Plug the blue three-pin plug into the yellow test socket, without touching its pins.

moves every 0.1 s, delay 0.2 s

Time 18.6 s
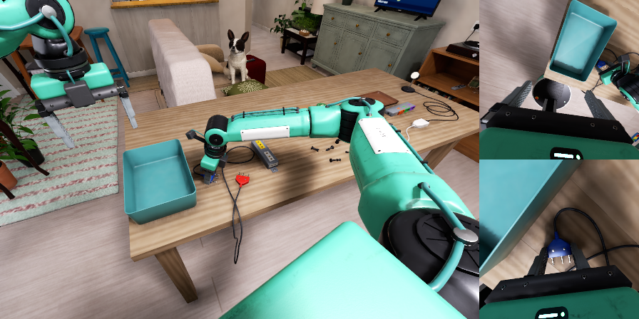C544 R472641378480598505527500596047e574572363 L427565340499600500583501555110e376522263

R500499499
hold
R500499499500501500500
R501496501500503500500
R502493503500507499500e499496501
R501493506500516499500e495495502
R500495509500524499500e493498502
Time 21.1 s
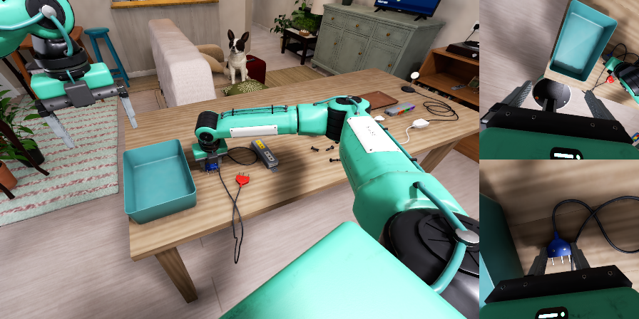C544 R472640391493598520594500534047e567572364 L427565340499600500583501555110e376522263

R500499499
hold
hold
hold
R500499499500500500511
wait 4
R500500499496500498500
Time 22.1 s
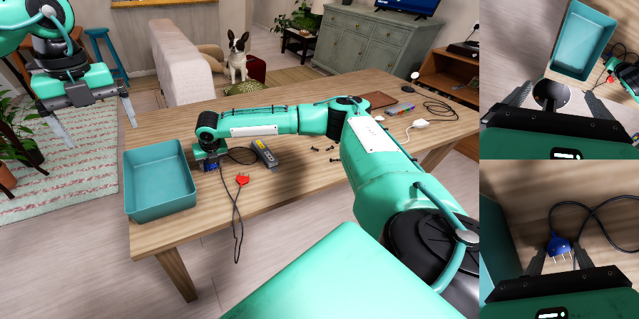C544 R472640390493598519594500534058e567572364 L427565340499600500583501555110e376522263

R500501499491500496500
R500500499485500494500
R500499499480500493500
R500498499477500491500
R500497499476500490500
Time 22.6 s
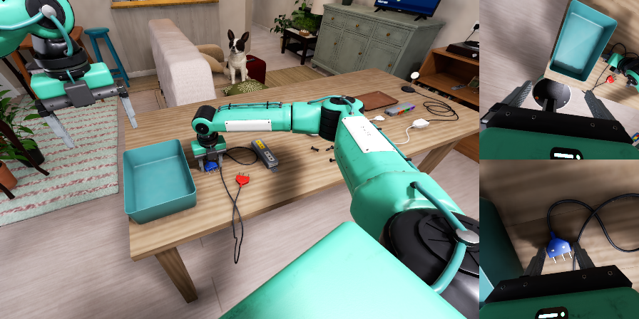C544 R472640391499600503594500535058e563572365 L427565340499600500583501555110e376522263

R500497498476500491500
R500497498477500491500
R501497498480500492500
R500498497484500494500
R500498498488500495500
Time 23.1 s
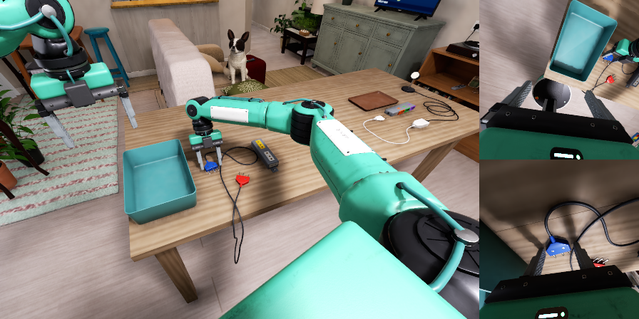C544 R472639390515590460594500535058e546575365 L427565339499600500583501555110e376522263

R500498498492500496500
R501499498495500498500
R501499498497500499500
hold
hold
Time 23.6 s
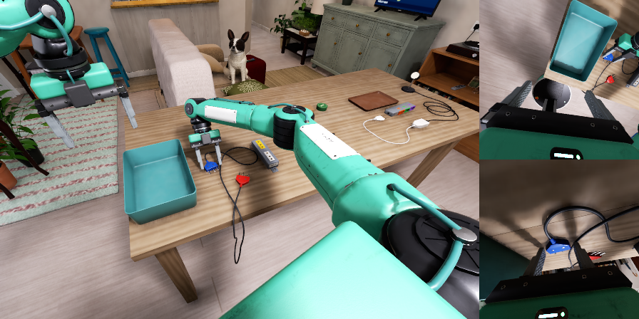C544 R473639390520580444594500535058e535578364 L428565339499600500583501555110e376522263

hold
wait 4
R501499500500497500500
R501500500500493500500
R500500500500489499500
R500501500500488499500e481496497
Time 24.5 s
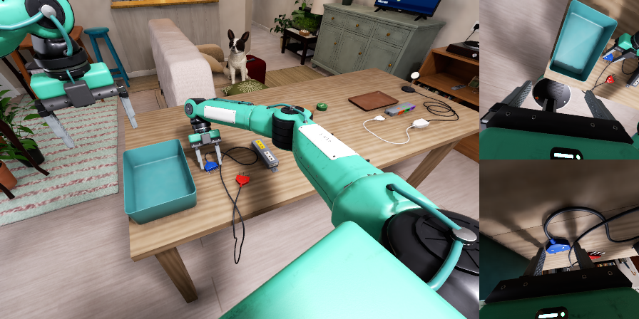C544 R473639390522580444593500536058e533578363 L427565339499600500583501555110e376522263

R500501500500492500500
hold
hold
R500501500500499501460
R500501499500499501460
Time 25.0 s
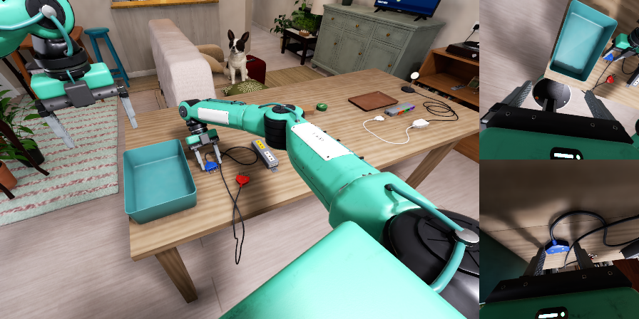C544 R473639391530579447587499549058e528577363 L427565340499600500583501555110e376522263

R500501498500500501460
R499501498501500501490
R499501498500500501490
R499501498500500501490
hold
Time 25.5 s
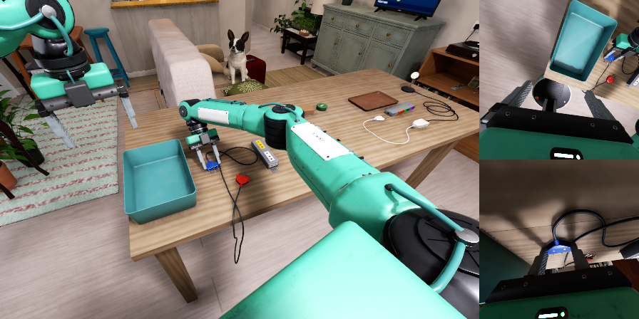C544 R473639391531580448587499550047e528576363 L427565340499600500583501555110e376522263

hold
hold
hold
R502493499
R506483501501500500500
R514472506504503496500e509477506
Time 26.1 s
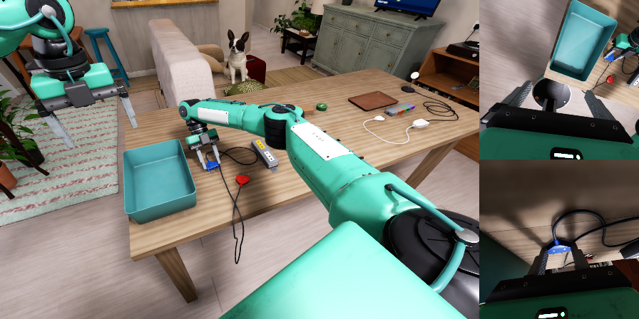C544 R473639391531580448587499549047e528577363 L427565340499600500583501555110e376522263

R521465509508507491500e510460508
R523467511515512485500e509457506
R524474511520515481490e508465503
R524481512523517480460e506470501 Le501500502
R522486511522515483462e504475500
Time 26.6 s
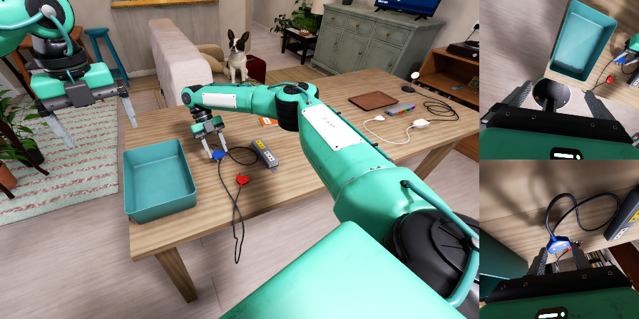C544 R481626395536582455590482540045e535561366 L428565339499600500583501555110e376522263

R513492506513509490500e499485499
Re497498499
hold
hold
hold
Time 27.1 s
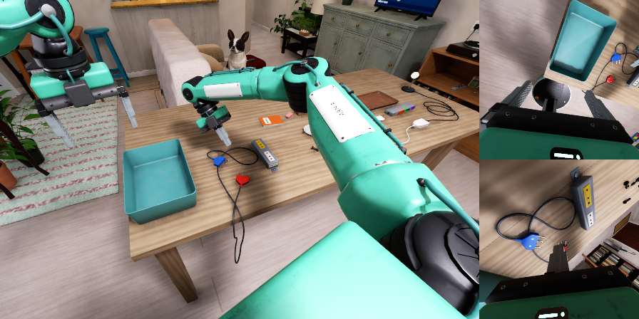C544 R489620400548583470588454511000e539551366 L428565340499600500583501555110e376522263

R496501497498497501540
R491503496496493502540
R488506495492486505540
R487507495488479507540
R488507495486475508526
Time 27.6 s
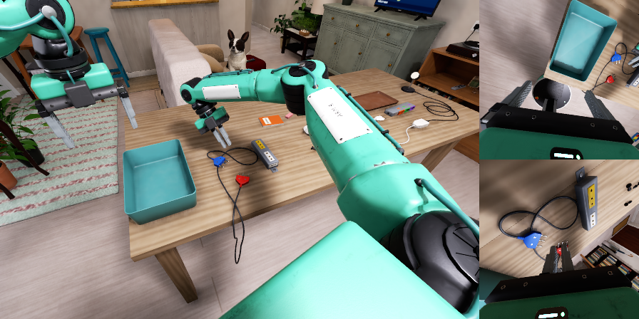C544 R488621399548582469588455517021e537552366 L427566339499600500583501555110e376522263

R489507495484474509500
R491508495484474509500e485509497
R493507496485476508500e484506497
R495506497487479507500e488508497
R496505498490483506500e490509498
